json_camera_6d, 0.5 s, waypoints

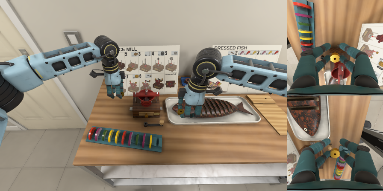R 174 65 478, 0 69 72, 2 72 -69, 21, tips 19 -19 131, 19 19 131, -19 19 131, -19 -20 132. L -127 -11 556, 0 69 72, -1 -72 69, 20, tips 19 18 131, 19 -18 131, -19 -20 131, -19 19 131. Base. Head 0 46. Camera 554, 0 -69 -72
{"right": {"position": [0.174, 0.065, 0.478], "rotation": [1.000, -0.012, 0.013, 0.018, 0.721, -0.693], "gripper": 0.021, "thumb": [0.019, -0.019, 0.131], "index": [0.019, 0.019, 0.131], "middle": [-0.019, 0.019, 0.131], "ring": [-0.019, -0.020, 0.132]}, "left": {"position": [-0.127, -0.011, 0.556], "rotation": [-1.000, 0.009, -0.004, -0.009, -0.723, 0.691], "gripper": 0.020, "thumb": [0.019, 0.018, 0.131], "index": [0.019, -0.018, 0.131], "middle": [-0.019, -0.020, 0.131], "ring": [-0.019, 0.019, 0.131]}, "base": [0.000, 0.000, 0.000], "head": [-0.001, 0.802]}

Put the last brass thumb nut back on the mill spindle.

{"right": {"position": [0.118, -0.015, 0.529], "rotation": [1.000, -0.013, 0.013, 0.018, 0.718, -0.696], "gripper": 0.021, "thumb": [0.019, -0.019, 0.131], "index": [0.019, 0.019, 0.131], "middle": [-0.019, 0.015, 0.129], "ring": [-0.019, -0.015, 0.130]}, "left": {"position": [-0.062, -0.045, 0.560], "rotation": [-1.000, 0.008, -0.006, -0.009, -0.721, 0.693], "gripper": 0.021, "thumb": [0.019, 0.018, 0.131], "index": [0.019, -0.019, 0.131], "middle": [-0.019, -0.014, 0.130], "ring": [-0.019, 0.014, 0.130]}, "base": [0.000, 0.000, 0.000], "head": [-0.001, 0.802]}
